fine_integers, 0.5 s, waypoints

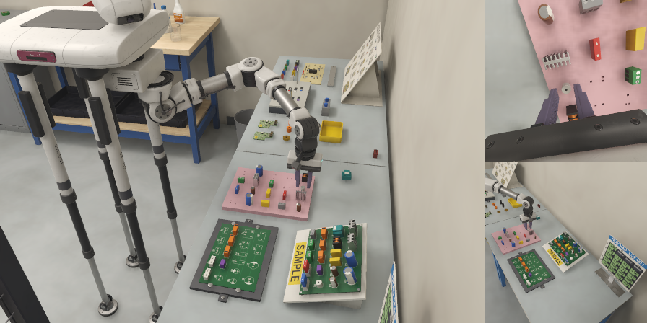R 778 -79 28, -1 0 -100, -100 0 1, 27. Base. Camera 885 -1240 952, -22 78 -58, 97 24 -4
77819,-7931,2850,22152,-22199,-43,2723,0,0,0

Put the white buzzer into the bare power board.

77805,-7953,1835,22190,-22211,-59,2723,0,-1,0
